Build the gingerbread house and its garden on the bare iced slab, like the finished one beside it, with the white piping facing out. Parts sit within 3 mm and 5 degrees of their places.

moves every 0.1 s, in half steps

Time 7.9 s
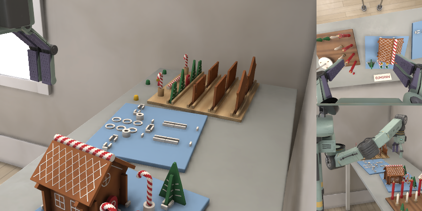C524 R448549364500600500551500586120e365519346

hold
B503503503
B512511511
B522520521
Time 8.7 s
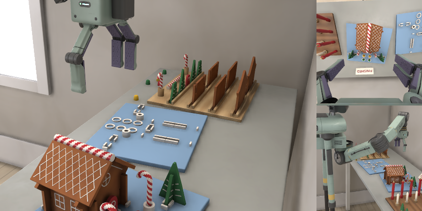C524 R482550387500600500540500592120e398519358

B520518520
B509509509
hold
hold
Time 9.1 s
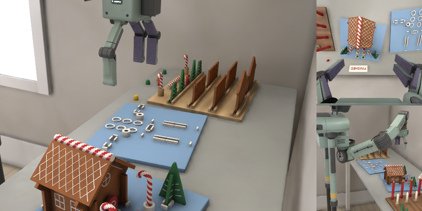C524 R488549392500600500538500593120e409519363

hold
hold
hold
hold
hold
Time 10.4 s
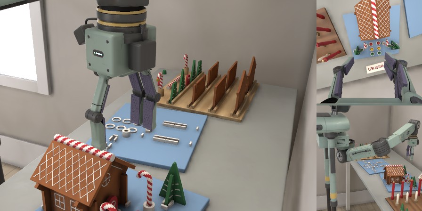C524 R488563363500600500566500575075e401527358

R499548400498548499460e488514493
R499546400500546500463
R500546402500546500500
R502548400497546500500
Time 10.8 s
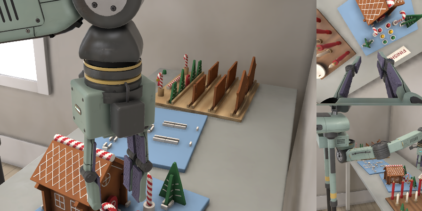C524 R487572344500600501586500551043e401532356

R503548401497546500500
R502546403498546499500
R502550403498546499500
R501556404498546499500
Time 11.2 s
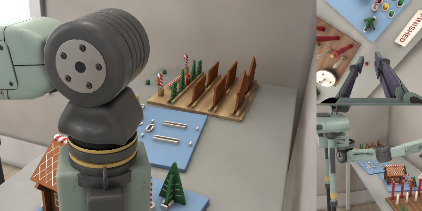C524 R487585320500600501599500514029e406538355

R502562413497544500500
R503568421497540500500
R503568441498528499500
R502564461497516498500
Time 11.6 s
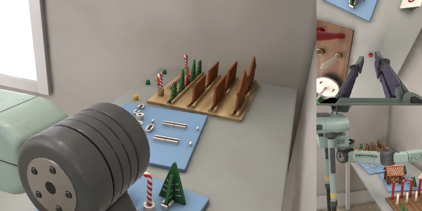C524 R487599303500600501599501485029e415546355

R502548481496508499500
R502532494
R503516500
R500510500500500500500
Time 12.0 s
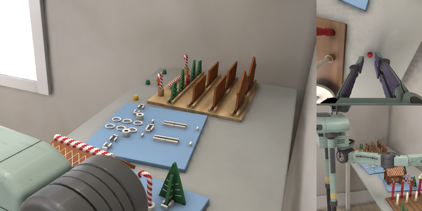C524 R487607300500600500598500482029e415550354

hold
hold
hold
R503512502
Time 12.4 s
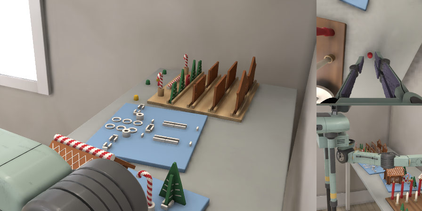C524 R487608300500600500598500482029e415550354

R506524502
R504526501
R502520501
R502514501
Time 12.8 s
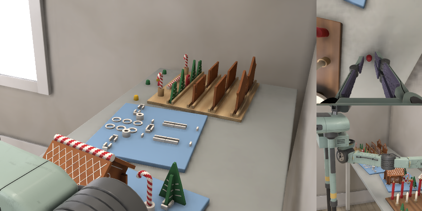C524 R488613301500600500598500482029e415553354

R500510500
hold
hold
R500500500500500500482
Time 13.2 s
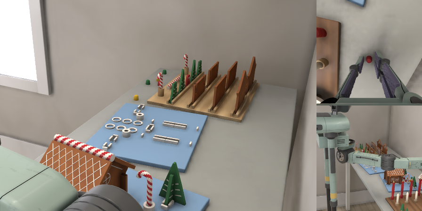C524 R488614301500600500598500482029e415553354

hold
hold
hold
hold
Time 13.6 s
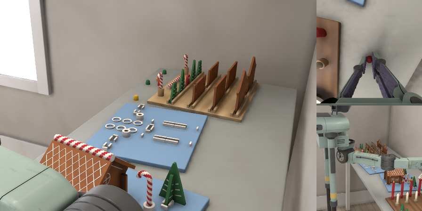C524 R488614301500600500598500482014e415553354

hold
hold
hold
R500482500
R500462500
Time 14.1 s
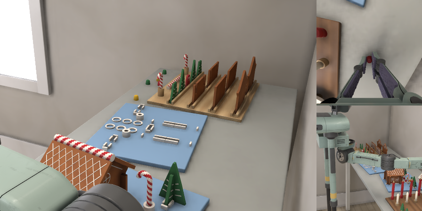C524 R488613301500600500598500482013e415553354

R500436503
R501414506
R499402517
R499404534
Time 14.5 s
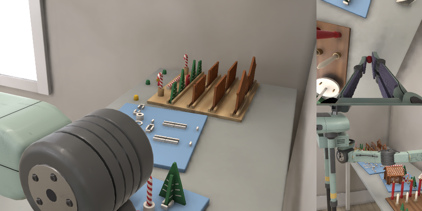C524 R488595303500600500598500482013e415544355

R498416554500502500500
R498426572
R498444587
R498462597502502501500
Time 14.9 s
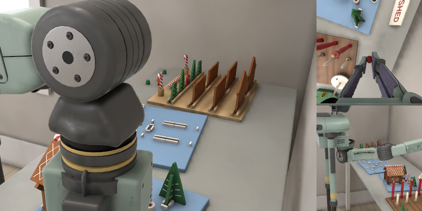C524 R488579318500600499598499481013e407534356

R497478604
R496488606503502500500
R497494609503502500500
R498496607503504500500
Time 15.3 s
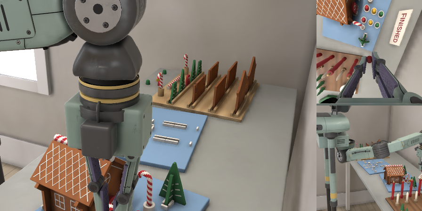C524 R487575341500600499598500479013e399530357

R498498607
R498498607
R498496610502502501500
R499496608e507476511
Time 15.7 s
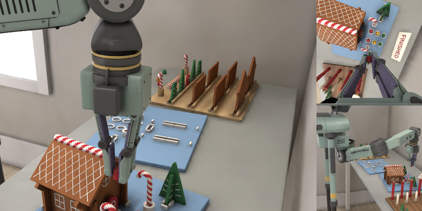C524 R487574364500600499597500477013e397526358

R499496608503502500500e515494504
R498496610503502500500e522512497
R498496607e529504502
R499496606502502501500
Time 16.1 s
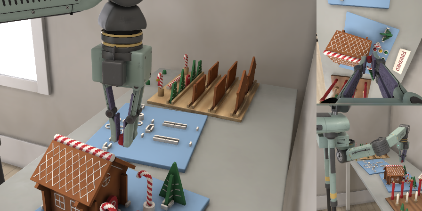C524 R486573385500600499597499476013e402525359

R498496610e542496507
R499496608503504500500e552510505
R499496606e554500512
R497496604e561500517
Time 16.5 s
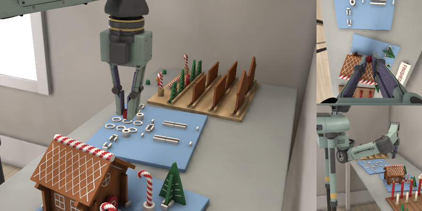C524 R486572409500600500597500474013e412524361

R496496606500502500500e569508518
R498496607
R499498606503502500500e574500532
R497502604503502500500e579508536
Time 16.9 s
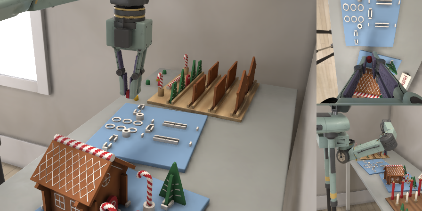C524 R486571435500600499596500472013e428524367

R499512603502502501500e578506543
R499524603e586520546
R497542592501502498500e575526543
R497564582e562522541
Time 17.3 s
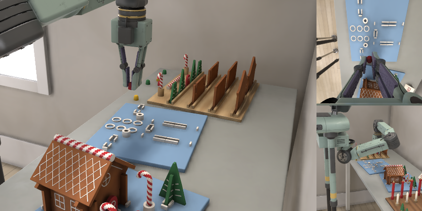C524 R485577458500600499596500471013e446527377

R499580557
R499594540
R500596520502502501500
R499588507
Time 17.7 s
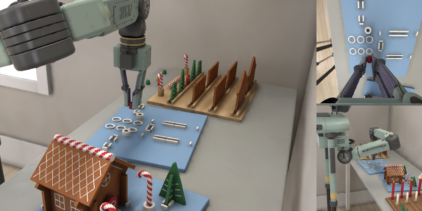C524 R485594467500600499596500471013e455533382

R500566500501500498500
R498542499
R500524500
R501512498
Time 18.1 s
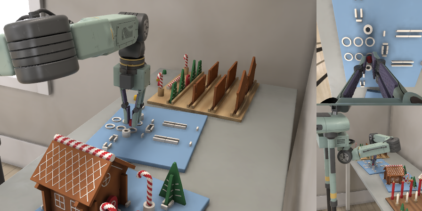C524 R485607468500600500595500470013e457538382

R501508498
hold
hold
hold
R500504500
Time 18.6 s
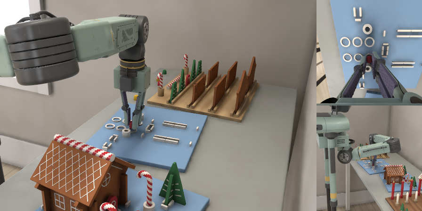C524 R485608467500600500595500470013e457538382

R501508498
R500510497
R500508497
R500508500
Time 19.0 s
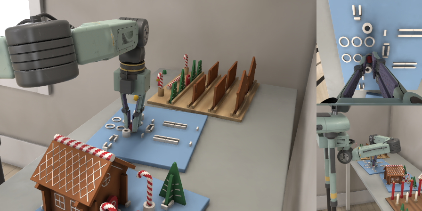C524 R485610467500600500595500470013e457539382

R500506500
R500504500
hold
R500502500
hold
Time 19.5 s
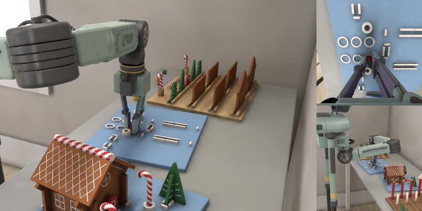C524 R485611467500600500595500470013e457540382

hold
R500500500500500500510
hold
hold
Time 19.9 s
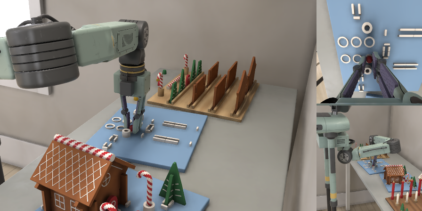C524 R485611467500600500595500470020e457540382

hold
hold
hold
R500486500
R502468501500502500506
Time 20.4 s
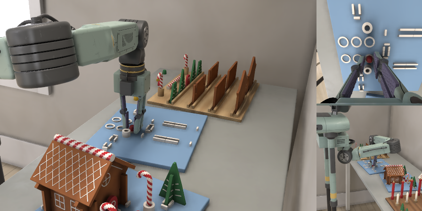C524 R485611467500600500595500470023e457539382

R503446510500506500500
R504434524500512500500
R509434550500526500500
R514444574499542502500e544482564
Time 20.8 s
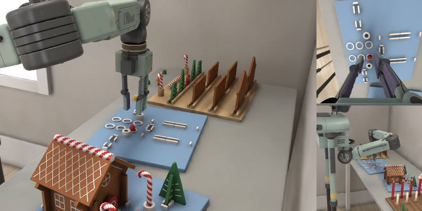C524 R486598471501600500593499463029e458532387

R518460588499554502500e554498577
R519472596502562501500e548488588
R518482600501562498500e546494591
R518490600501562498500e544508593
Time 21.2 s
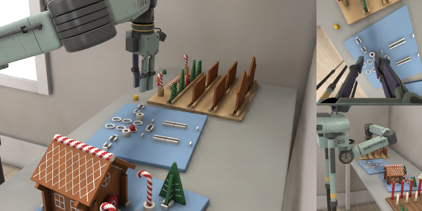C524 R490590490500600500570500428029e469530405

R522496603500564500500e536502597
R521496600500562500500
R520494602501564498500
R520496602501564498500
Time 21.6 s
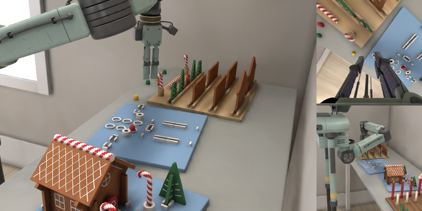C524 R495588516499600500522500403029e476529428

R521496600501562498500e511510597
R520494602501564498500e510524601
R520500599500562497500e500518601
R521504600501564498500
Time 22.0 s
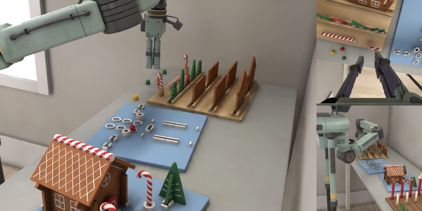C524 R499588539499600499474499403029e477532452

R521512597501562498500
R520524594501560498500
R519544586501556498500
R516560573500548497500
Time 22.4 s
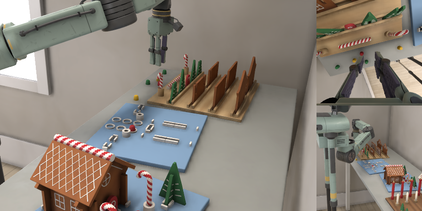C524 R504593559499600500435499424029e473537475

R512566547500532497500
R507560523502516497500
R505544506
R502528501501502498500
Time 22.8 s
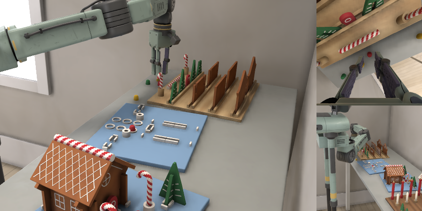C524 R505605566500600500423500436029e471544482

R501516498
R501508498
R501504498
hold
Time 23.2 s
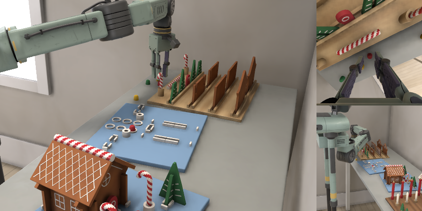C524 R505607566500600500423500436029e471545482

hold
hold
R500512500
R497524500
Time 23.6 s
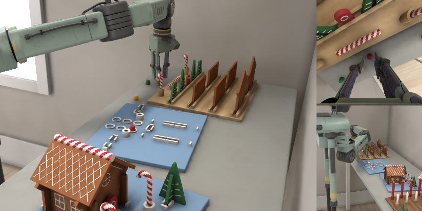C524 R505609566500600500423500436029e472545482

R497526500
R500522500
R500516500
R500510500
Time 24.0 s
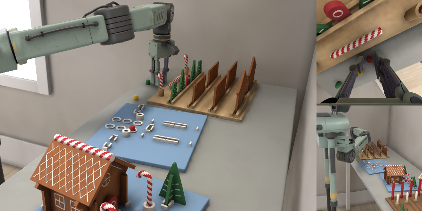C524 R505613566500600500423500436029e472548482

hold
hold
R500500500499500502482
hold
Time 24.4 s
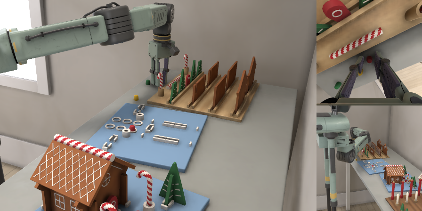C524 R505614566500600500423500436028e472548482

hold
hold
hold
hold
hold
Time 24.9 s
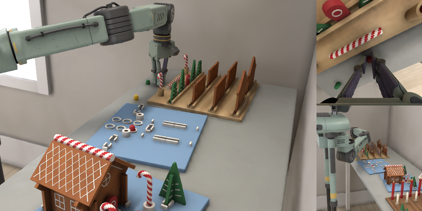C524 R505614566500600500423499436014e472548482

hold
R500482500
R500460497
R497434485500502500500
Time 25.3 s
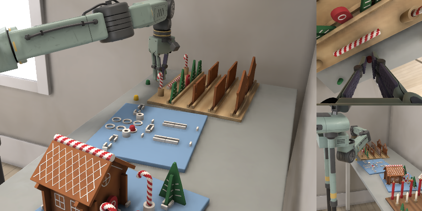C524 R505608565500600500423500436013e472546482

R495418471500504500500
R490418447500508500500
R488428425500510500500
R484448409502510501500
